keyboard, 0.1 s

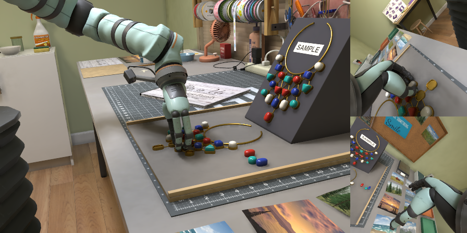R 23 -39 451, 0 100 0, 100 0 -10, 81, tips 13 -10 103, 18 89 104, 3 90 105. L -12 260 648, 0 100 0, -32 0 95, 17, tips 13 -24 105, 18 -54 106, 3 -54 105. Camera 286, -2 30 95, 100 7 0

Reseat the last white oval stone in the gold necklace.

L> x1 thumb 0 -1 0 index 0 2 0 middle 0 1 0
